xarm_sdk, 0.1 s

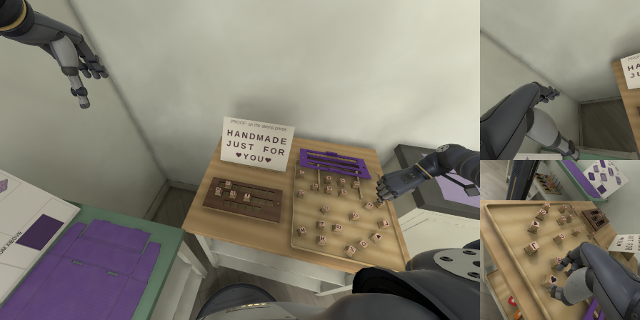R 329 -603 56, 0 0 -100, -4 100 0, 17, tips 15 25 125, 16 69 126, 7 44 74, -10 40 66, -21 39 60. L 537 203 474, 0 0 -100, -100 0 0, 96, tips 15 12 123, 21 -106 124, 4 -106 125, -13 -107 122, -28 -104 102. Base. Camera 125 -16 666, 63 -13 -77, -21 -98 0
right.set_servo_cartesian([329.2, -602.9, 55.9, -179.9, 0.0, -177.9])
right.set_gripper_position(147)
right.move_thumb(15.4, 24.8, 124.6)
right.move_index(15.6, 69.2, 125.7)
right.move_middle(6.6, 43.5, 74.0)
right.move_ring(-9.7, 39.9, 66.0)
right.move_little(-21.4, 38.8, 59.6)
left.set_servo_cartesian([536.8, 202.6, 474.3, 180.0, 0.0, -90.0])
left.set_gripper_position(850)
left.move_thumb(15.1, 12.0, 123.1)
left.move_index(21.1, -105.7, 124.2)
left.move_middle(4.0, -106.2, 125.3)
left.move_ring(-12.5, -106.9, 121.5)
left.move_little(-28.1, -104.4, 102.2)
base.move(0.0, 0.0, 0.0)

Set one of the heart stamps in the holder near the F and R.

right.set_servo_cartesian([329.8, -603.1, 49.7, -179.8, 0.0, -177.9])
right.set_gripper_position(121)
right.move_thumb(15.4, 28.3, 124.1)
right.move_index(15.6, 65.7, 125.2)
right.move_middle(6.6, 43.7, 73.7)
right.move_ring(-9.7, 39.9, 66.2)
right.move_little(-21.4, 38.9, 59.7)
left.set_servo_cartesian([536.8, 202.5, 474.4, 180.0, 0.0, -90.0])
